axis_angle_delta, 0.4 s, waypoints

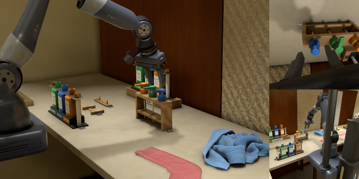R 596 -77 188, 32 9 -94, -28 96 0, 48. Base. Camera -243 -1394 549, 48 85 -24, 87 -50 -3

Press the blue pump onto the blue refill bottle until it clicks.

position: 2.6 0.7 -5.8; gripper: 4.8
base: 0.0 0.0 0.0
